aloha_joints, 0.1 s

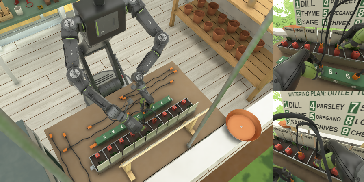R joints 75 26 -89 46 115 -31 9, 702 -123 913, 0 58 -81, 100 6 4, 1, tips 16 36 123, 16 57 126, 7 45 63, -10 43 56, -22 42 51. L joints 72 10 -99 77 21 -62 135, 610 -50 865, 33 -47 -82, -85 -53 -3, 1, tips 18 -35 124, 17 -57 125, 7 -45 63, -10 -43 56, -22 -42 51. Torso joints 442. Base. Camera 1137 -503 2206, -43 31 -85, 55 83 3
[1.249, 0.176, -1.728, 1.343, 0.371, -1.081, 2.358, 0.01, 0.018, -0.035, 0.124, 0.017, -0.057, 0.125, 0.007, -0.045, 0.063, -0.010, -0.043, 0.056, -0.022, -0.042, 0.051, 1.316, 0.445, -1.552, 0.799, 2.001, -0.538, 0.154, 0.01, 0.016, 0.036, 0.123, 0.016, 0.057, 0.126, 0.007, 0.045, 0.063, -0.010, 0.043, 0.056, -0.022, 0.042, 0.051, 0.442, 0.000, 0.000, 0.000]

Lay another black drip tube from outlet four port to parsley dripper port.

[1.247, 0.175, -1.727, 1.348, 0.368, -1.087, 2.360, 0.00, 0.018, -0.043, 0.121, 0.018, -0.048, 0.122, 0.007, -0.045, 0.063, -0.010, -0.043, 0.056, -0.022, -0.042, 0.051, 1.318, 0.453, -1.556, 0.815, 1.993, -0.533, 0.168, 0.00, 0.016, 0.044, 0.121, 0.018, 0.047, 0.123, 0.007, 0.045, 0.063, -0.010, 0.043, 0.056, -0.021, 0.041, 0.051, 0.441, 0.000, 0.000, 0.000]
